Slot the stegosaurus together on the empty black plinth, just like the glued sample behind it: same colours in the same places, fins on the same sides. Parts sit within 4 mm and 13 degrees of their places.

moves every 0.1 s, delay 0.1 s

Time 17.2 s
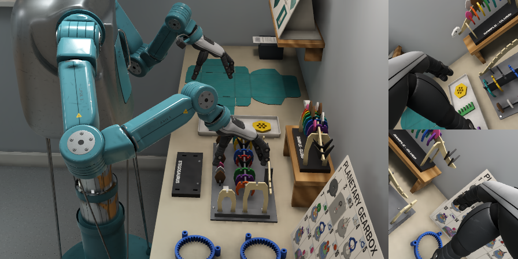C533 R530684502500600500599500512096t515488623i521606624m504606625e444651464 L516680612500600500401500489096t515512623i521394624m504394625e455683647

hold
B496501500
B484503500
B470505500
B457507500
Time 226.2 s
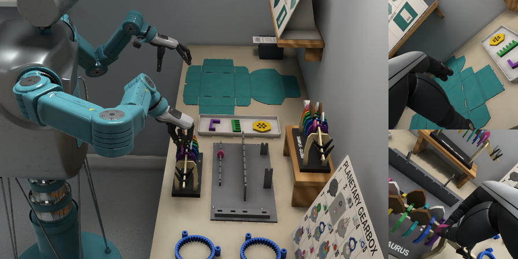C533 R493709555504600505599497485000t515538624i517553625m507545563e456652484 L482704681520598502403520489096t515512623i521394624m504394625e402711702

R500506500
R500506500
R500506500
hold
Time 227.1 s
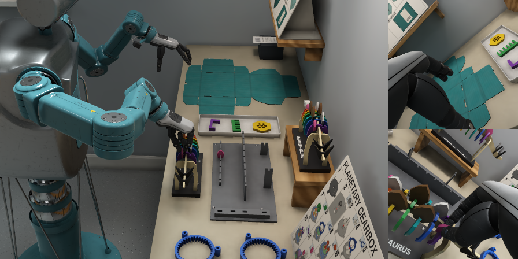C533 R493712555504600505599497485000t515538624i517553625m507545563e457653485 L482704681520598502403520489096t515512623i521394624m504394625e402711702

Rt500499500i500499500
Ri500501500
Rt500499500i500502500
Rt500499500i499503500
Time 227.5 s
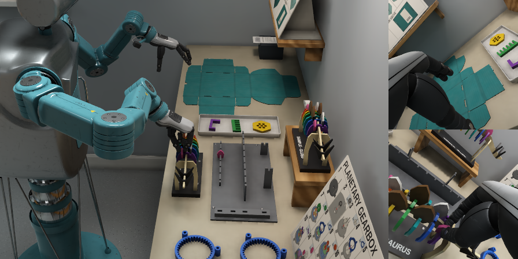C533 R493712555504600505599497485000t515536624i517554626m507545563e457653485 L482704681520598502403520489096t515512623i521394624m504394625e402711702

Rt500498500
Ri499503500
hold
Rt500501500i500503500
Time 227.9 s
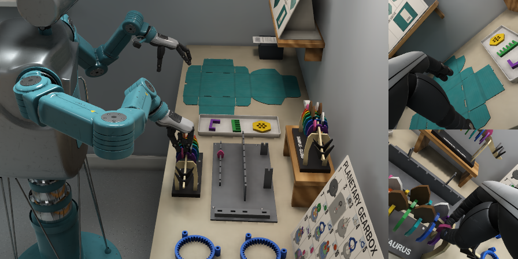C533 R493712555504600505599497485001t515534624i516556625m507545563e457653485 L482704681520598502403520489096t515512623i521394624m504394625e402711702

hold
R500496500i500502500e500494500
R500487500
R504478505500498500500t500497500i499504500m500499503
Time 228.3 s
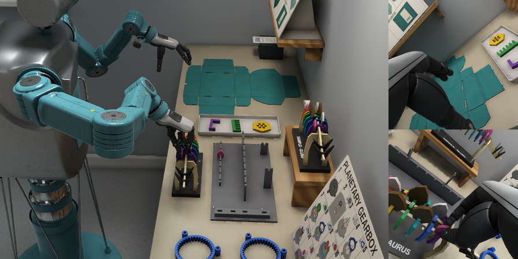C533 R493710555504600505599497485001t515535624i516559625m507545563e456651485 L482704681520598502403520489096t515512623i521394624m504394625e402711702

R509472512500496500500i499503500m500499507
R512476516500489500500m499500505
R512487516500479500500m499500503
R513498516501473499500m500500502e495500494
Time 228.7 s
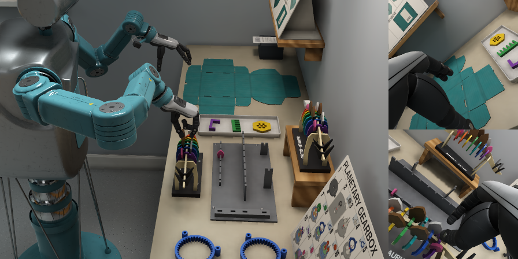C533 R497700561503600505600497502005t515533624i515562625m506544569e457648486 L482704681520598502403520489096t515512623i521394624m504394625e402711702

R515504518501471499500m500500502
R518506521501470499500m500500502
R519507524501470499500m500500502
R519507524501470499500m500500502
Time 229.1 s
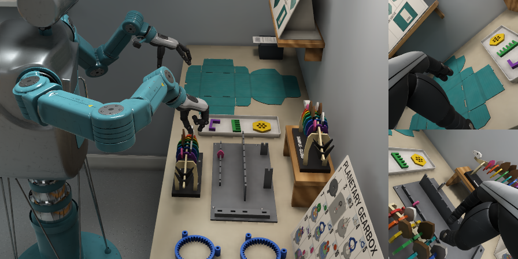C533 R505703570502600507590496543005t515533624i515562625m506543571e458649486 L482704681520598502403520489096t515512623i521394624m504394625e402711702

R519508525501470500500m500500502
R520508525501471499500m500500502
R520508525501471499500m500500502
R519507524501470499500
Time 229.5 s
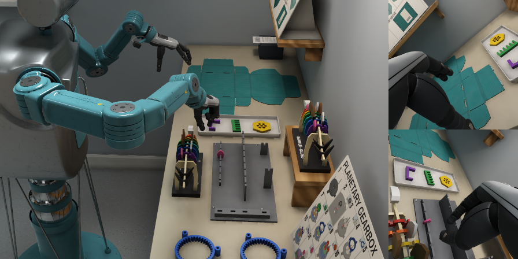C533 R513706580499600508564495576005t515533624i515562625m506543573e463652494 L482704681520598502403520489096t515512623i521394624m504394625e402711702

R519508523501470499500
R517509521501470499500
R514510518501470499500
R512517516501475499500
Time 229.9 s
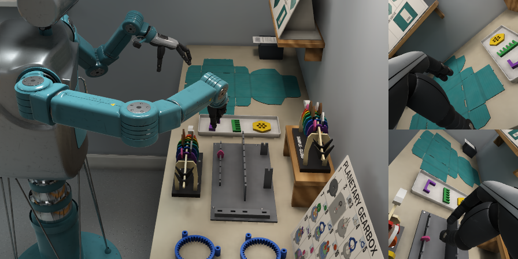C533 R521710590495600508522493597005t515533624i515562625m506543574e470661509 L482704681520598502403520489096t515512623i521394624m504394625e402711702

R512530515500484499500e507519537
R510542512500493499500e503520529
R505549506500498499500
R501545501
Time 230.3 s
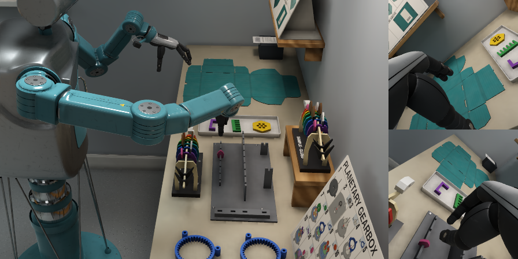C533 R524725594494600508512493599005t515533624i515562625m506543574e472670521 L482704681520598502403520489096t515512623i521394624m504394625e402711702

R500533499
R501519499
R500509500
hold
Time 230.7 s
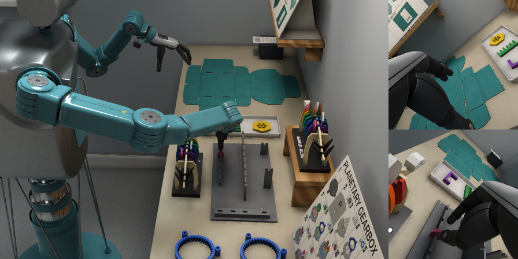C533 R524735594495600508512492599005t515533624i515562625m506543574e471675523 L482704681520598502403520489096t515512623i521394624m504394625e402711702

hold
hold
R500505500
R500510500
R500513500
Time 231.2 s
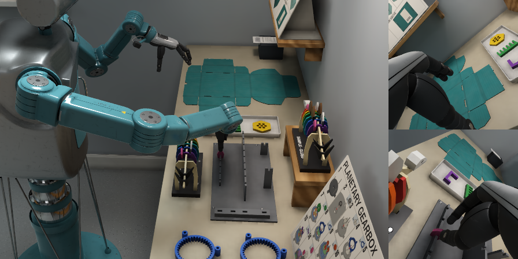C533 R524736594495600508512493599005t515533624i515562625m506543574e471677524 L482704681520598502403520489096t515512623i521394624m504394625e402711702

R501512500t500502500i500497500
R500508500t501504500i501495500
R500503500
Rt500504500i500495500
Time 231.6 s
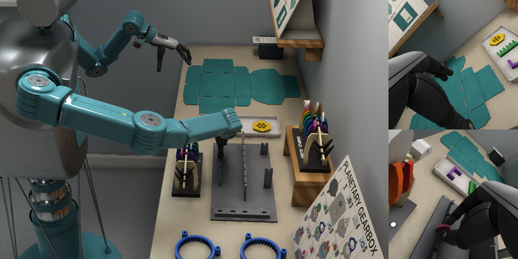C533 R524741594495600508512493599001t515535624i516558626m506543574e471679525 L482704681520598502403520489096t515512623i521394624m504394625e402711702

Rt500504500i500495500
Rt500504500i501495500
Rt500500499i500498500
Rt500504499i501495498m500500499
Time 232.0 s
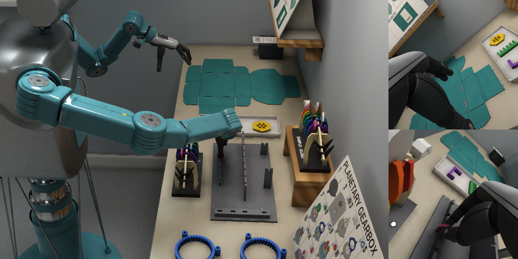C533 R524740594495600508512493599000t515538625i516555626m506543574e471678525 L482704681520598502403520489096t515512623i521394624m504394625e402711702

Rt501508497i502491496m500500497
Rt501511497i502490496
R500499500m500500497
R500494500m500500497
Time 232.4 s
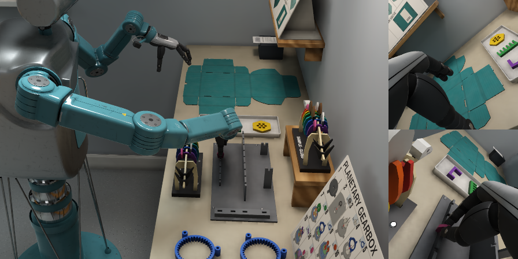C533 R524740594495600508512493599000t515538624i517554625m506543571e471678525 L482704681520598502403520489096t515512623i521394624m504394625e402711702

R500488500m500500497
R500479500i501490496m500500497
R499473499500501500500e503482489
R495471498500508499500m500500497
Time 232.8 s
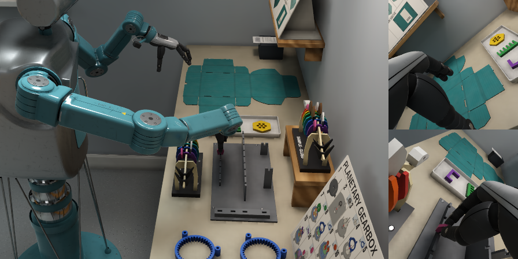C533 R524734594495600508512493599000t515539624i516554625m507544568e471674522 L482704681520598502403520489096t515512623i521394624m504394625e402711702

R490475497499516500500
R485479497500523500500m500500497
R483482497500526500500
R481484497501527501500
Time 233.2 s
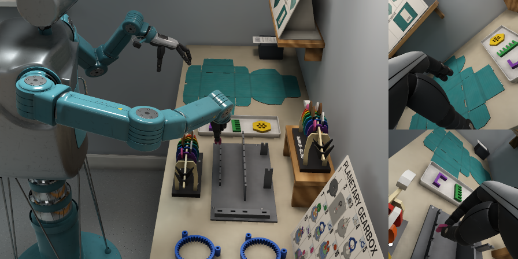C533 R519724592498600508536493593000t515539624i516554625m507544565e470663509 L482704681520598502403520489096t515512623i521394624m504394625e402711702

R480485497501526501500m500501498e495476482
R480485497501527501500e495488486
R481484497500529501500e496495490
R482482497500530500500
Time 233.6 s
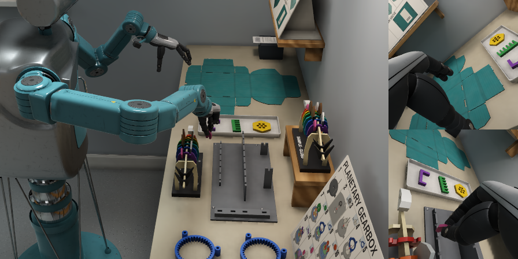C533 R510717591501600509572493569000t515539624i516554625m507545563e468656503 L482704681520598502403520489096t515512623i521394624m504394625e402711702

R482482497500530500500
R482482497501530500500
R482483498500530500500
R484487498500530500500e508491523
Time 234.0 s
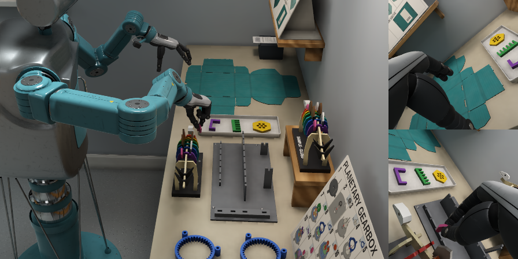C533 R503709590505600508594492532000t515539624i516554625m507545563e469655505 L482704681520598502403520489096t515512623i521394624m504394625e402711702

R486491498500530500500
R486498497499527501500
R484504497499522501500e505498524
R486512498500514500500e503500518
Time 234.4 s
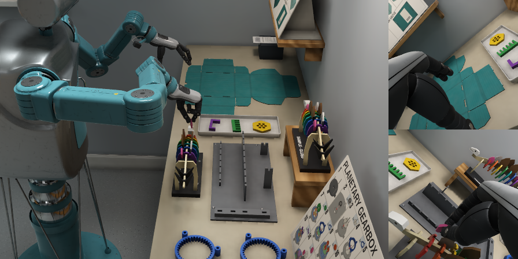C533 R497707589507600505600493498000t515539624i516554625m507545562e472653515 L482704681520598502403520489096t515512623i521394624m504394625e402711702

R492518499500506500500e502506509
R497517499e501508505
R500508500
R500502500500500500500
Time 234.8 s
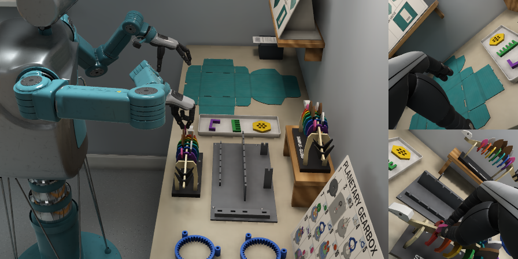C533 R494713588508600505599493489000t515539624i516554625m507545562e473655517 L482704681520598502403520489096t515512623i521394624m504394625e402711702

hold
Rt502510497
hold
R500501500501502502500
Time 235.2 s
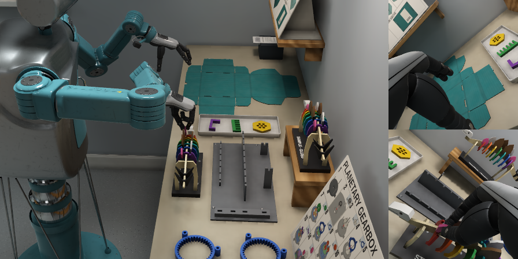C533 R494713588508600505599493489000t515539624i516554625m507545562e473655517 L482704681520598502403520489096t515512623i521394624m504394625e402711702

R501503500502504504500
R501505500
R501506500
R500506500
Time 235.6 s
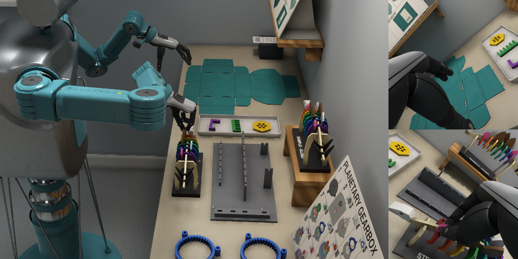C533 R495715588504600506599497485000t515539624i516554625m507545562e473656517 L482704681520598502403520489096t515512623i521394624m504394625e402711702

R500506500
R500506500
R500505500
R500503500
